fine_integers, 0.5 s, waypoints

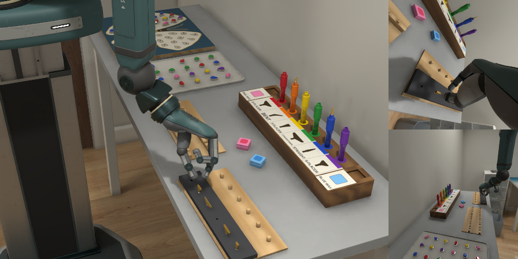R 424 314 64, 43 -10 -90, 33 94 6, 0, tips 16 35 123, 16 57 124, 6 43 72. Base. Camera 1246 5 747, -79 28 -55, 34 94 -1
42375,31446,6449,4708,26401,-292,23,1569,3476,12321,1626,5659,12439,644,4339,7244,0,0,0

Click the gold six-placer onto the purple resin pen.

42426,31345,3401,4710,26402,-300,485,1526,3227,12485,1564,6176,12592,642,4363,7425,13,0,1
